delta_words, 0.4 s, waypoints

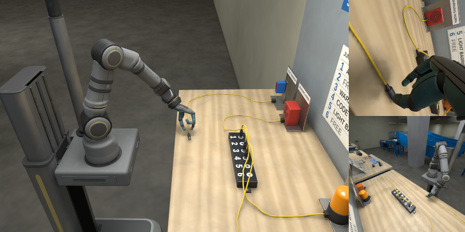R 31 731 1009, 2 91 -42, 100 0 5, 10, tips 13 24 104, 13 55 105, 6 36 62. Base. Camera 773, -2 55 83, 100 4 0

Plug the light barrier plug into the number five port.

R right 4 down 32 near 15 tipaway 0 close 1t500501500i500500500m500500500 B500500500
